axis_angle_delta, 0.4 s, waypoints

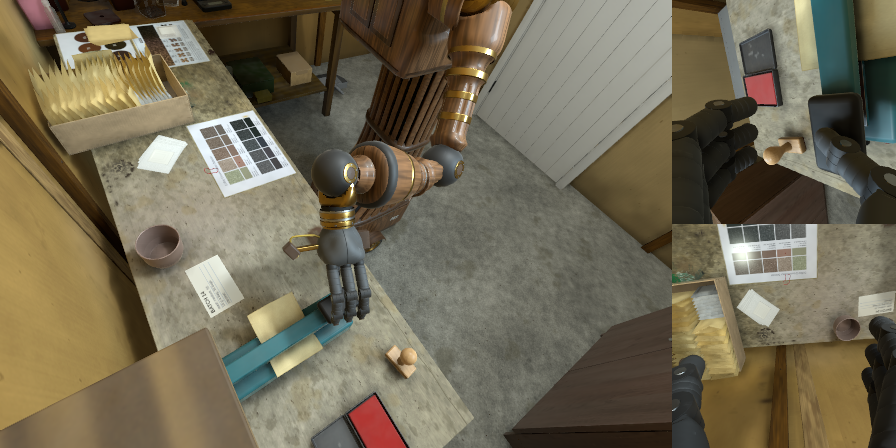R 663 42 475, 0 0 -100, 0 100 0, 126, tips 0 -75 145, 23 74 147, 0 74 147, -23 74 147. L 584 580 141, 22 67 -70, -22 -67 -71, 46, tips 0 35 146, 23 -30 147, 0 -29 147, -23 -29 147. Camera 770 697 687, -40 -41 -82, -84 53 15

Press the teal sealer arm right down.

right position: 0.2 0.1 0.0; rotation: -0.03 -0.02 1.00 0.1
left position: 2.5 0.3 7.2; rotation: -0.30 0.95 0.07 0.5; gripper: 5.9; thumb: 0.0 1.2 0.1; index: 0.0 0.0 0.0; middle: 0.0 0.0 0.0; ring: 0.0 0.0 0.1
